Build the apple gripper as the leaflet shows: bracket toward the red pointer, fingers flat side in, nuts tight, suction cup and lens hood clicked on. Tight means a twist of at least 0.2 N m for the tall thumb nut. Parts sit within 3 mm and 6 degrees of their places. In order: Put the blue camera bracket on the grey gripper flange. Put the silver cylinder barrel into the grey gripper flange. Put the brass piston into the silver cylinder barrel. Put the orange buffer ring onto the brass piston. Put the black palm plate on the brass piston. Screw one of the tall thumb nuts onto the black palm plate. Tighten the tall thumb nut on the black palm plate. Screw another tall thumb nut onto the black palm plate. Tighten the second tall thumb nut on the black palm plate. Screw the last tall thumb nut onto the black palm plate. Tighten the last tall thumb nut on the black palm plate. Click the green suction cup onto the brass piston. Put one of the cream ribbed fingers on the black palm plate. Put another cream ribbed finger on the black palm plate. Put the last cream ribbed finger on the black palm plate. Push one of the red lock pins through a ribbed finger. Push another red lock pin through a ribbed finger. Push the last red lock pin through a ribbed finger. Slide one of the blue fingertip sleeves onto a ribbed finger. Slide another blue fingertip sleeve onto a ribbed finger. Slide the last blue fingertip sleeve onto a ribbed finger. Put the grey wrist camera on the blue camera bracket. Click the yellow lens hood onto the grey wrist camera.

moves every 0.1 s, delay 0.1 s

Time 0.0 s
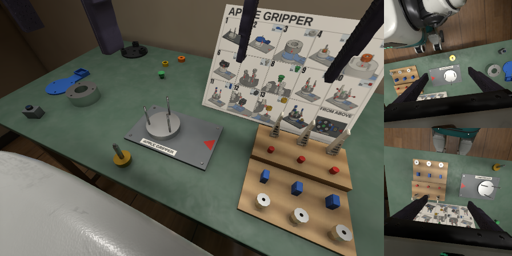C549 R538537317500600500410500544128e582503265 L464520305500600500410500544128e398480281

hold
R500498500 L500498500
R500492500e500492500 L500492500e500492500
R500485500e500484500 L500485500e500484500
R500479500e500479500 L500479499e500480500
R500475500e498477500 L500475500e501478499
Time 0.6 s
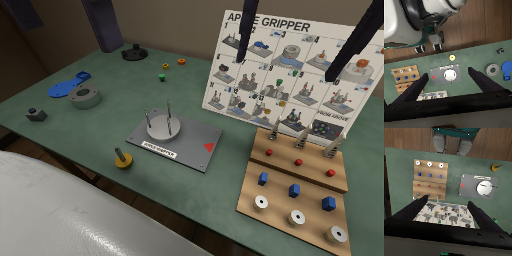C549 R538537317500600500410500544128e582503265 L464520305500600500410500544128e398481281

R499475500e498477500 L500475500e501478499
R500479500e500479500 L500479500e500479500
R500480500e500480500 L500480500e500480500
R500480500e500481500 L500480500e500480500
R500480500e500480500 L500480500e500480500
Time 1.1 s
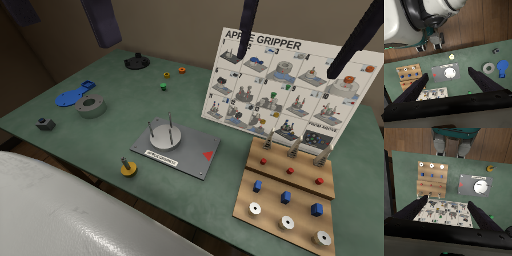C549 R538535317500600500410500544128e581503265 L464519305500600500410500544128e398481281

R500480500e500480500 L500480500e500480500
R500481500e501480500 L500481500e500480500
R500483500e502481500 L500483500e499481501
R500487500e503484500 L500487500e498483501
R500493500e502492500 Le499490501
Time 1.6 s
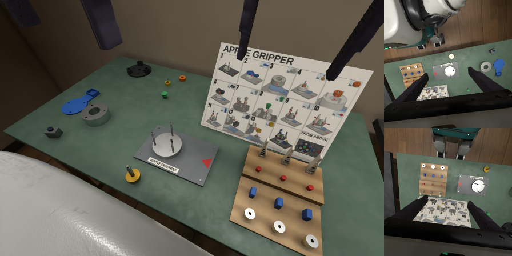C549 R538536317500600500410500544128e581503265 L464520305500600500410500544128e398481281

L500499500
hold
R500500500
L500499500
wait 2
L498499501500499500500
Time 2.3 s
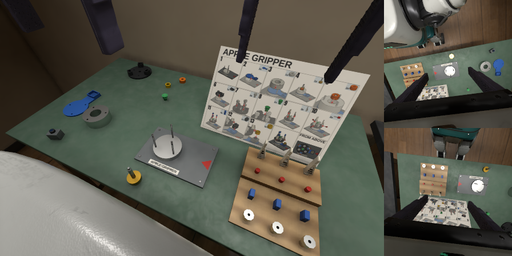C549 R538537317500600500410500544128e582503266 L464520305500600500410500544128e398480281

L495499503500498499500
L493499505501497498500e492504495
L490499506501495497500e490505492
L488499507501494496500e488507492
L486500508500493496500e487509492
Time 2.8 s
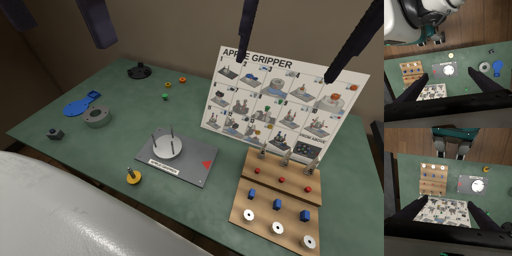C549 R538537317500600500410500544128e582503266 L461520306503600501408502539128e395482279

L484500509500493495500e486511492
L482501510500492495500e484514491
L480502510500491494500e483516491
L479504511500491493500e482518491
L478506511499492493500e482521492
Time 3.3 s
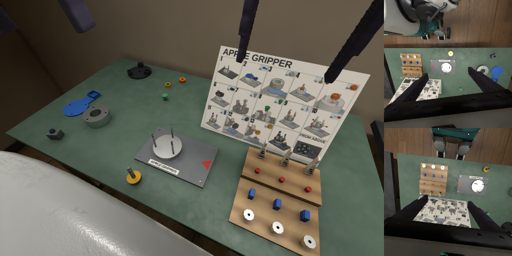C549 R538537317500600500410500544128e582503266 L451520312513599502404512525128e386489275

L479509511499492493500e483523494
L480511511498492492500e484525495
L482514511497493491500e485527497
L485516511497494492500e487528500
L488518511497495492500e489529503
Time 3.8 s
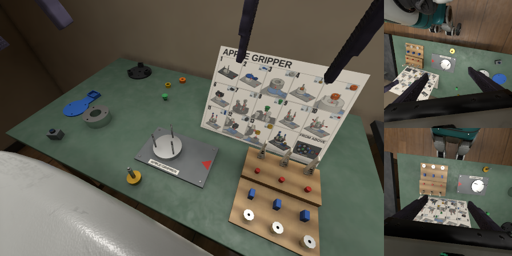C549 R538537317500600500410500544128e582503266 L441525317528596502404527511128e376503272

L492520511496497492500e491530506
L497522512495498493500e494529510
L502523512495500494500e497528513
L506523511496501495500e500528517
L511522510496502496500e503525520
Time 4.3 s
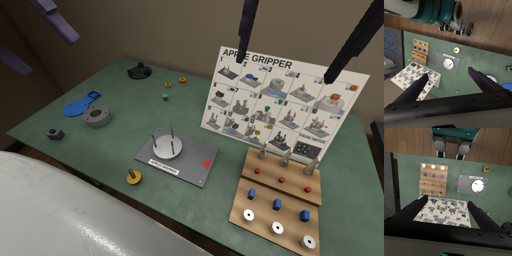C549 R538537317500600500410500544128e582503266 L437537324544590496410544502128e372520276

L515521510496504497500e505523523
L518519510497505499500e508519525
L521517509498506500500e510513526
L523516508498507501500e513511526
Re500501500 L523513507499507503500e515505526
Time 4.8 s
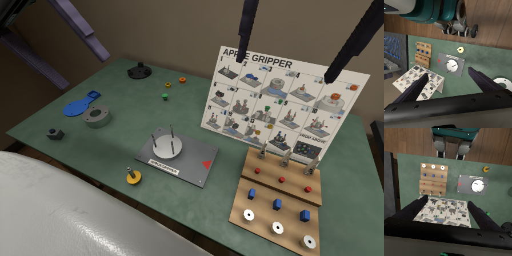C549 R538537317500600500410500544128e582503266 L446548329548587487413549506128e376532289

L523511507501506504500e515500524
Re500501500 L524509507502507506500e517495525
L521509506502507507500e518491522
L517506506503506508500e516488518
L515504506504505508500e516485516
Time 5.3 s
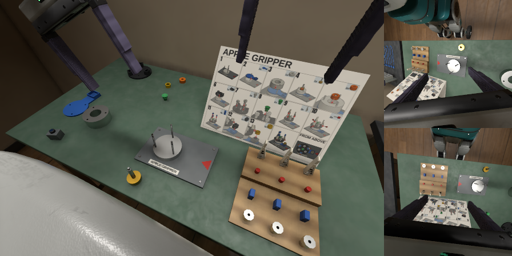C549 R538537317500600500410500544128e582503266 L458554333538591481410541518128e384531302

L512503506505504508500e515483513
L509502506505503508500e513483510
L506501507505503509500e512482508
L504500507505502509500e512482507
L502498507506501508500e510483504
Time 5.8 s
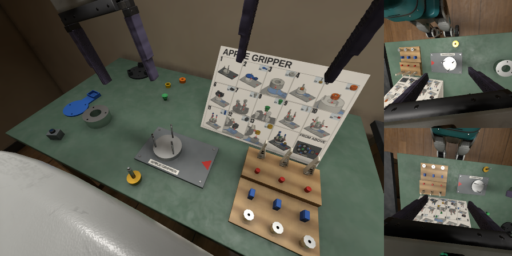C549 R538537317500600500410500544128e582503266 L464556337520597487407523528128e392522310

L500498507506501507500e508484502
L499497506505501507500e507485501
L499497506504500506500e507484500
L498497505504499505500e506488500
L497497504503500505500e505491500
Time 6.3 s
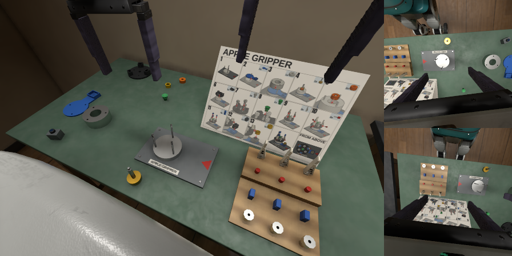C549 R538537317500600500410500544128e582503266 L464555341506600496405507530128e397513311

L497498503502500504500e504492500
L499499503502500502500
L500499502
hold
hold
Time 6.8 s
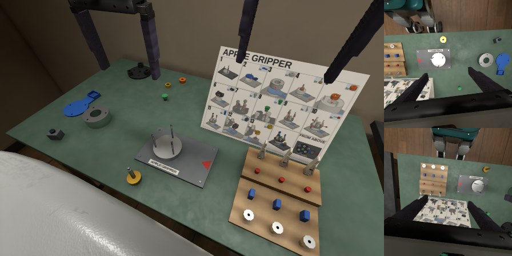C549 R538537317500600500410500544128e582503266 L463554342500600500405500530128e399510311

hold
B500500502
B500500506
B500500512
B500500519
B500500527
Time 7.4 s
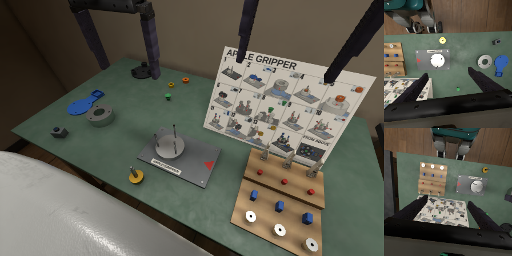C549 R538537317500600500410500544128e582503266 L463554342500600500405500530128e399510311

L499500500 B500500533
B500500539
R499500501 L499500500500499501500 B500500544
B500500550
L499500500500500500500 B500500555
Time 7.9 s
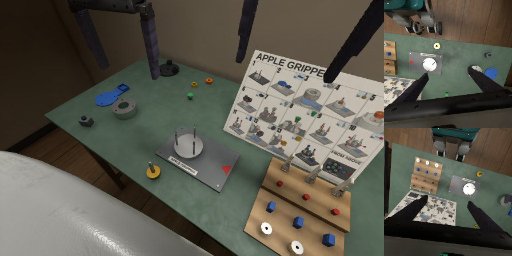C549 R538537317500600500410500544128e582503266 L463554342500600500405500530128e399510311

B500500560
B500500564
B500500569
L500500499 B500500572
R499500500 B500500575
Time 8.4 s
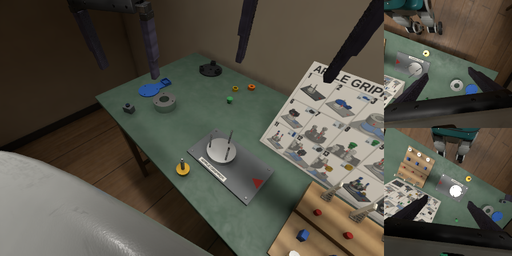C549 R538537317500600500410500544128e583503263 L463554342500600500405500530128e401510314

B500500578
B500500580
B500500581
B500500582
B500500583
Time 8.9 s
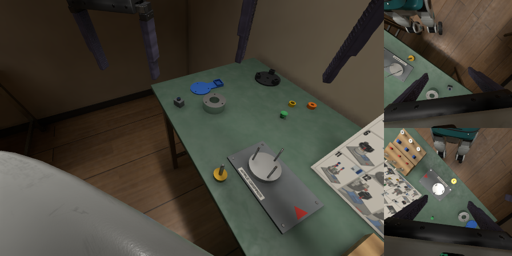C549 R538537317500600500410500544128e583503263 L463554342500600500405500530128e402510314

L499500500 B500500583
B500500582
B500500580
B500500579
B500500577
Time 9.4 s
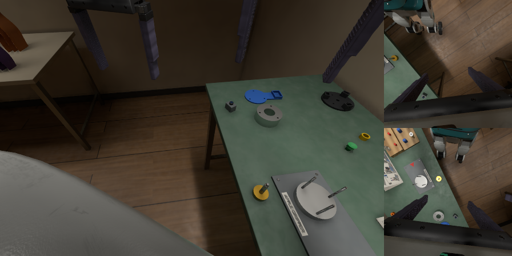C549 R538537317500600500410500544128e583503263 L462554342500600500405500530128e401510314

B500500574
B500500570
L501500500 B500500566
B500500563
B500500558
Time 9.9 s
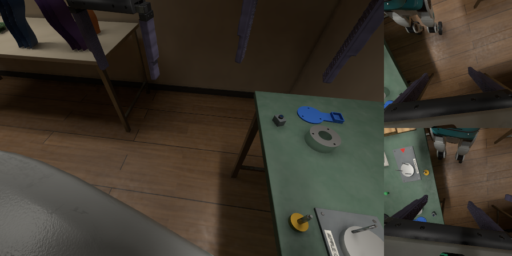C549 R538537317500600500410500544128e582503264 L463554342500600500405500530128e401510313

B500500553
B500500547
R501500499 B500500542
L501500500 B500500536
B500500530
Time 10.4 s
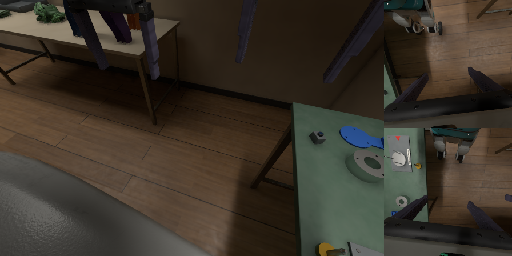C549 R538537317500600500410500544128e582503265 L463554342500600500405500530128e400510312

B500500523
B500500516
R501500500 L501500500 B500500510
B501500504
B506500501
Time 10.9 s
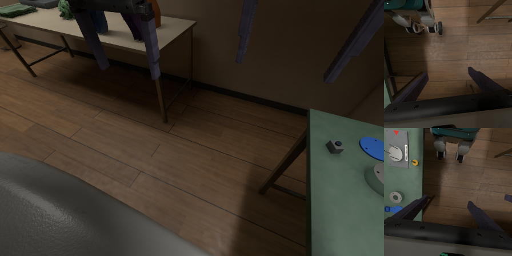C549 R538537317500600500410500544128e582503266 L463554342500600500405500530128e399510311

B515500500
B525500500
B534500500
B543500500
B550500500
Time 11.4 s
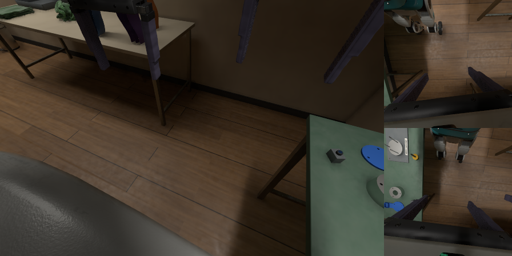C549 R538537317500600500410500544128e581503264 L463554342500600500405500530128e398510309

B556500500
B561500500
B565500501
B566500501
B566500500
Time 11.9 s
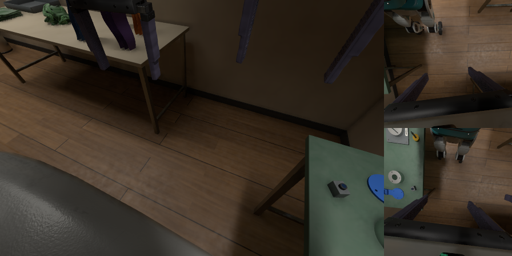C549 R538537317500600500410500544128e580503262 L463554342500600500405500530128e397510308

B565500500
B563500500
B558500500
B553500500
B546500501
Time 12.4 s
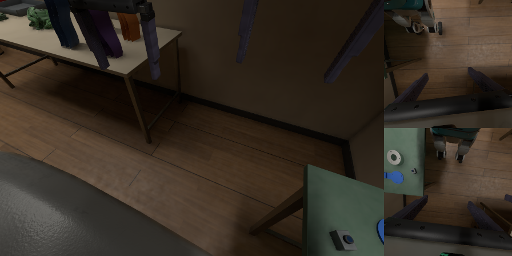C549 R538537317500600500410500544128e580503263 L463554342500600500405500530128e397510308

L500499499 B539500501
B530500500
B520500500
B510500500
B503500496
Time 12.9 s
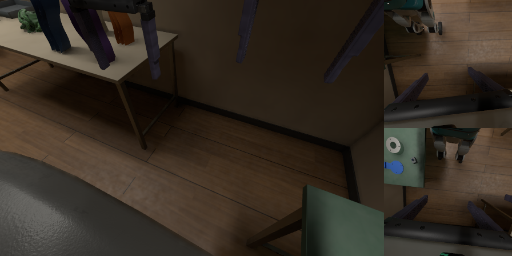C549 R538537317500600500410500544128e581503265 L463554342500600500405500530128e399509311

B500500485
B499500471
R502500500 L502500501 B500500457
B501500445
B501500437
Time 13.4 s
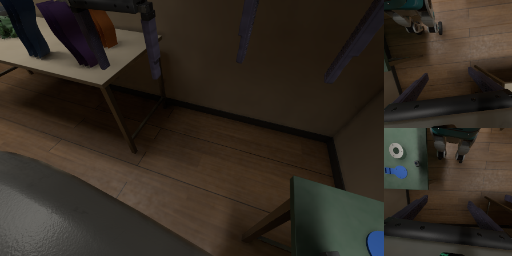C549 R538537317500600500410500544128e581503268 L463554343500600500405500530128e397510309

R501500500 L501500500500501500500 B500500432
B500500431
B500500433
B500500439
B500500449
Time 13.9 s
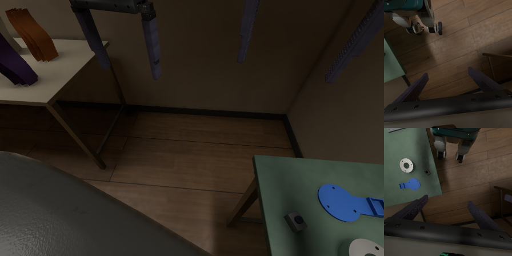C549 R538537317500600500410500544128e581503268 L463554342500600500405500531128e397509309

B500500462
L499500500 B500500476
R499500500 L498500500 B500500490
R498500500
hold
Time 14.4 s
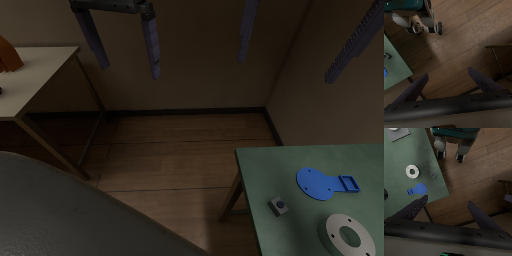C549 R538537317500600500410500544128e582503266 L463554342500600500405500531128e399510311

L500500500500499500500
hold
hold
hold
R510510498500505500460e513499493
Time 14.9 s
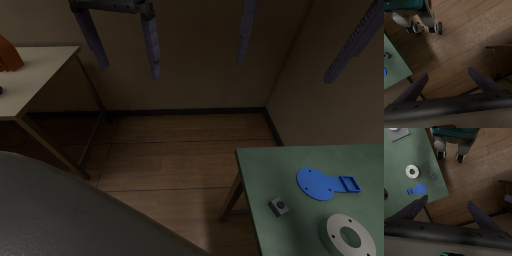C549 R538537317500600500410500544128e582503266 L463554342500600500405500530128e399510311

R522521496500510500460e525498486
R532530495500513500460e532497480
R536535494500516500500e534501478
R538538493500518501460e535511480
R539539493500518501477e533518482
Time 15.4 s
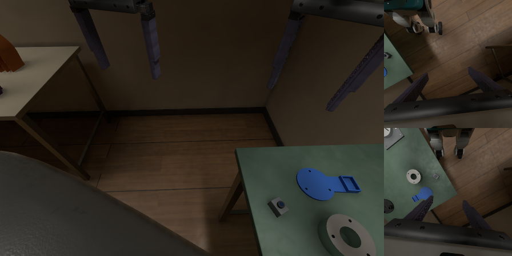C549 R553552314500600500423500563083e595503258 L463554342500600500405500530128e399510311

R539538494500517500500e529519483
R539538494500517500500e526518482
R539538493500517500500
R539538493500518500500
R539538493500518500500
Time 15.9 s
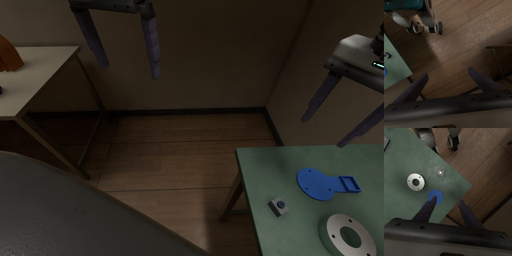C549 R574573311500600500448499585071e611513247 L463554342500600500405500530128e399510311

R539538493499517500500
R538538494500517500500
R538538494500517499500
R539538493500517499500
R538539494500517500500
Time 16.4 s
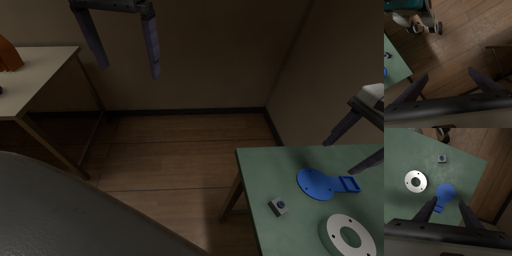C549 R596595307500600500479500598071e621524238 L463554342500600500405500530128e399510311

R535541494500516500500
R530541495501514499500
R520536497501509499500
R510528499500504500500
R503515500
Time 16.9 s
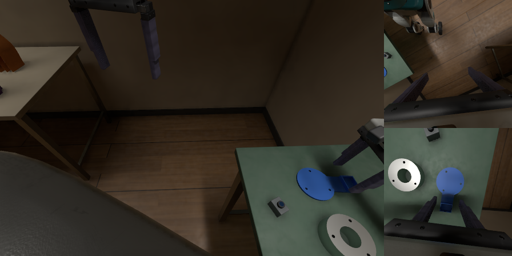C549 R611616305500600500503500600071e624534232 L463554342500600500405500530128e399510311

R501505500
R500500500
hold
R500501500
R500509499
R500517499
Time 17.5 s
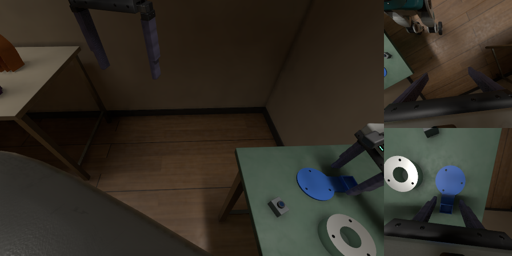C549 R612619305500600500504500600071e624536232 L463554342500600500405500530128e399510311

R500520499
R500518500
R500511500
hold
hold
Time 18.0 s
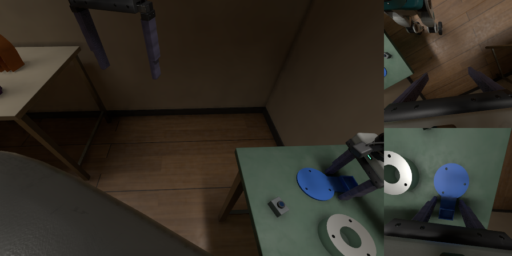C549 R612627304500600500504500600071e624540233 L463554342500600500405500530128e399510311

R500500500501501500460
R500500500501501500460
R499500500500500500460
hold
hold
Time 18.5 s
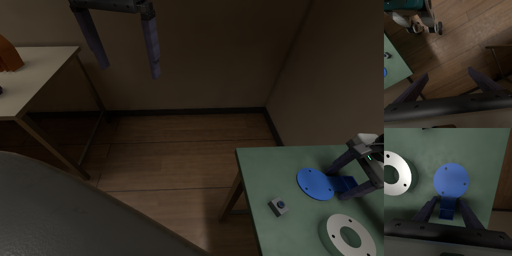C549 R612627304500600500505500600071e624540233 L463554342500600500405500530128e399510311

hold
R500499500500500500460
R500500500500500500490
R500498500500500500490
R497487500500501500490
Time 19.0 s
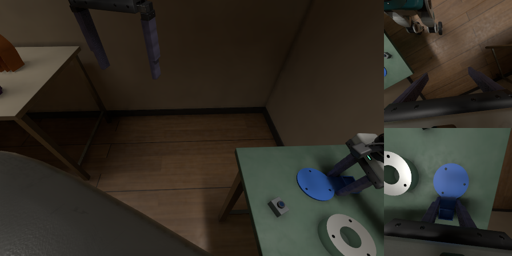C549 R612627304500600500504500600047e624540233 L463554342500600500405500530128e399510311

R493475500500502500500
R481467499500505500500
R469465498500508500500
R463466497500510500500
R460469497499511500500
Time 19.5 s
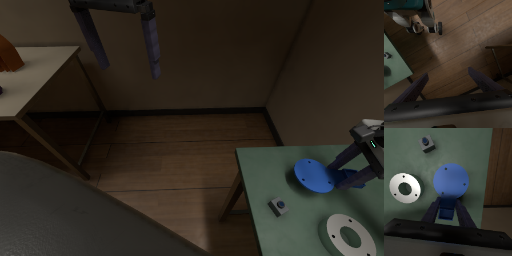C549 R602612304501600501514499599047e624534232 L463554342500600500405500530128e399510311

R459471497499511501500
R460472498500511501500
R467477498500509501500e493486511
R477483499500506500500e494489509
R488492499e497494504
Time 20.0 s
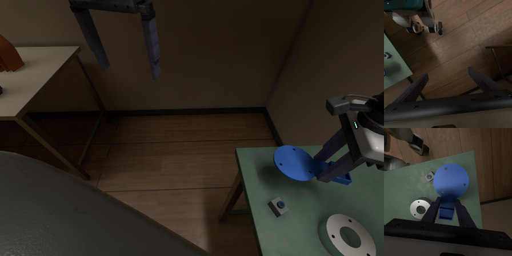C549 R582598302501600501533499595047e621527238 L463554342500600500405500530128e399510311

R496498499500501501500
hold
hold
hold
B500500496
B500500489
